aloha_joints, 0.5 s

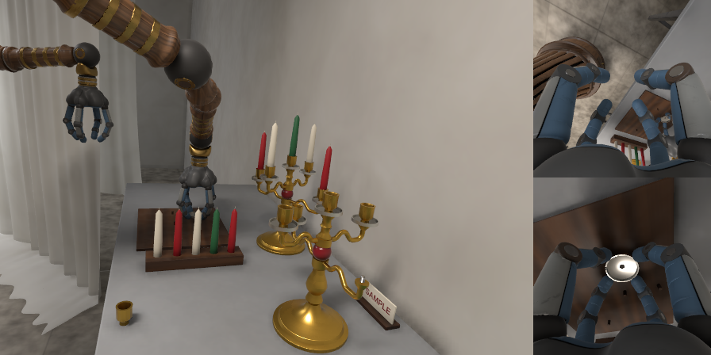R joints 6 71 -114 58 85 -60 142, 733 29 29, 0 0 -100, 10 -100 0, 53, tips 0 -36 179, 36 0 179, 0 36 179, -36 0 179. L joints 84 66 -100 132 66 -98 -83, 471 361 258, 0 0 -100, 66 75 0, 59, tips 0 40 179, 39 0 179, 0 -39 179, -39 0 179. Torso joints 466. Camera 93 -936 468, 69 68 -24, 71 -69 11
[1.465, 1.160, -1.746, 2.305, 1.147, -1.714, -1.447, 0.30, 0.000, 0.040, 0.179, 0.039, 0.000, 0.179, 0.000, -0.039, 0.179, -0.039, 0.000, 0.179, 0.109, 1.237, -1.983, 1.009, 1.478, -1.051, 2.471, 0.27, 0.000, -0.036, 0.179, 0.036, 0.000, 0.179, 0.000, 0.036, 0.179, -0.036, 0.000, 0.179, 0.466]

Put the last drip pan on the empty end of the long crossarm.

[1.464, 1.160, -1.745, 2.307, 1.147, -1.715, -1.444, 0.30, 0.000, 0.041, 0.179, 0.039, 0.000, 0.179, 0.000, -0.039, 0.179, -0.039, 0.000, 0.179, 0.190, 1.306, -2.011, 1.163, 1.477, -1.065, 2.534, 0.17, 0.000, -0.021, 0.173, 0.019, 0.000, 0.171, 0.000, 0.015, 0.171, -0.016, 0.000, 0.171, 0.466]
